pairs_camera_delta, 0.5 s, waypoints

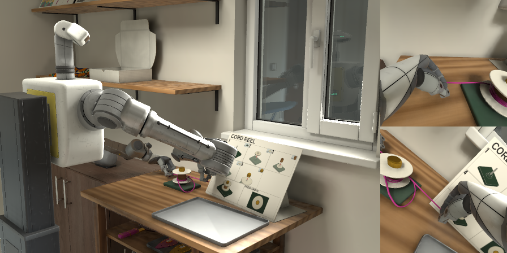R 70 240 1924, 0 98 19, 66 -14 74, 0, tips 19 47 124, 19 58 125, 7 48 68, -12 47 60. L -90 247 2204, 52 80 -29, -64 14 -76, 0, tips 19 -45 122, 20 -56 124, 7 -49 68, -11 -47 60. Base. Camera 673, -1 -98 -19

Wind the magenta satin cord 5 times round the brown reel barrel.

R: position x=+9 y=+4 z=-13 thumb thumb_x=+2 thumb_y=+17 thumb_z=-8 index index_x=+3 index_y=-15 index_z=-8 middle middle_x=+0 middle_y=+0 middle_z=+0 ring ring_x=+0 ring_y=-1 ring_z=+0 | L: position x=+0 y=+0 z=+0 rotation rx=+0.0 ry=+0.0 rz=+0.1 thumb thumb_x=+2 thumb_y=-14 thumb_z=-7 index index_x=+3 index_y=+14 index_z=-8 middle middle_x=+0 middle_y=+0 middle_z=+0 ring ring_x=+0 ring_y=+1 ring_z=+0 | base forward=+0 left=+0 turn_left=+0.0
